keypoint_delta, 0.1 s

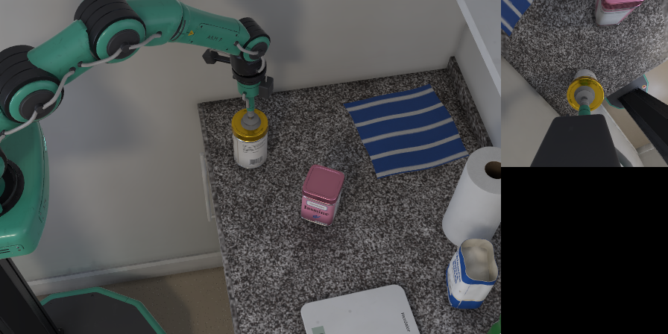R -16 1300 964, 1 100 0, -37 1 -93, 0. Camera 2327, -1 84 55, 100 1 0

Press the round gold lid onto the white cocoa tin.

R497512499500500498500500498
